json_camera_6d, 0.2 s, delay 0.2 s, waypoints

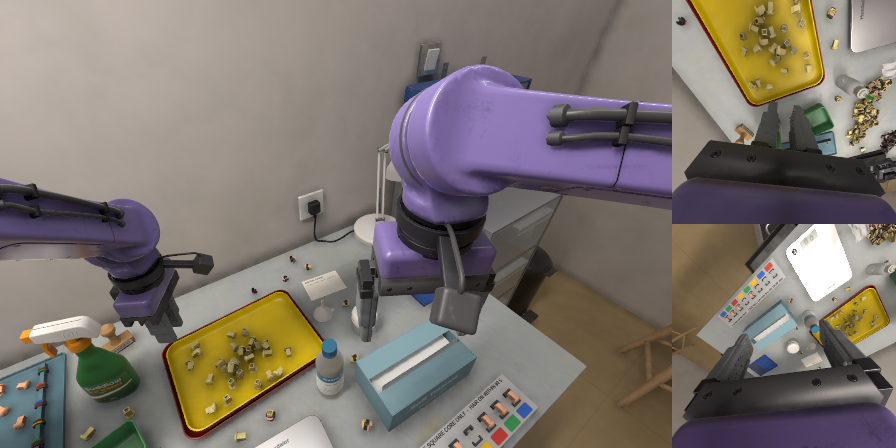R 84 107 345, 0 80 60, -100 4 -6, 94. L -285 179 541, 0 80 60, 7 60 -80, 20. Base. Camera 668, 0 -80 -60
{"right": {"position": [0.084, 0.107, 0.345], "rotation": [0.071, 0.602, -0.796, -0.997, 0.043, -0.057], "gripper": 0.094}, "left": {"position": [-0.285, 0.179, 0.541], "rotation": [0.997, -0.045, 0.058, 0.073, 0.601, -0.796], "gripper": 0.020}, "base": [0.000, 0.000, 0.000]}

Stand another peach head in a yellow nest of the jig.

{"right": {"position": [0.084, 0.107, 0.344], "rotation": [0.071, 0.603, -0.795, -0.997, 0.043, -0.057], "gripper": 0.094}, "left": {"position": [-0.284, 0.178, 0.541], "rotation": [0.997, -0.044, 0.058, 0.073, 0.601, -0.796], "gripper": 0.020}, "base": [0.016, 0.001, 0.119]}
